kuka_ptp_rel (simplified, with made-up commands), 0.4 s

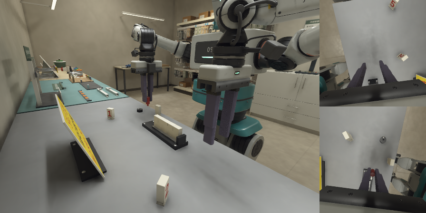R joints 113 32 -107 109 -72 81 -20, 407 -115 112, -1 0 -100, -100 -5 1, 16. L joints 128 54 -125 110 109 -80 141, 425 275 119, 0 1 -100, 100 5 0, 51. Torso joints 338. Base. Camera 729 479 303, -52 -79 -32, -84 54 2

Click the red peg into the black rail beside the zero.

R: PTP_REL {A1 -4.47, A2 -11.61, A3 -1.43, A4 -7.60, A5 -2.01, A6 -4.40, A7 3.65}
R: GRIP(0.0)
L: PTP_REL {A1 -0.07, A2 -0.09, A3 -0.01, A4 0.01, A5 -0.04, A6 0.08, A7 0.09}
